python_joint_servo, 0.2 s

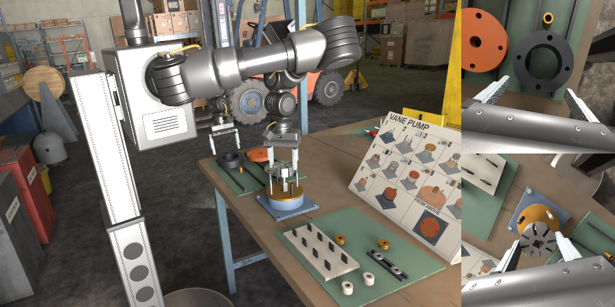R joints 100 31 -117 130 -68 -7 147, 396 -216 144, 0 0 -100, -63 78 0, 68. L joints 84 48 -115 120 -53 -11 60, 401 247 63, -2 -25 -97, -99 10 -1, 110. Torso joints 835. Base. Camera -148 -1005 575, 39 85 -37, 89 -45 -11
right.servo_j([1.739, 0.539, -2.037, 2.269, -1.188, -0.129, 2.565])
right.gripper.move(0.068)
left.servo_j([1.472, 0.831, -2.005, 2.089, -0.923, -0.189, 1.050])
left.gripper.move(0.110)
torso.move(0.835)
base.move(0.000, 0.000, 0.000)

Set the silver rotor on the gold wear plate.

right.servo_j([1.708, 0.535, -2.044, 2.254, -1.182, -0.157, 2.552])
right.gripper.move(0.058)
left.servo_j([1.471, 0.832, -2.005, 2.090, -0.922, -0.190, 1.050])
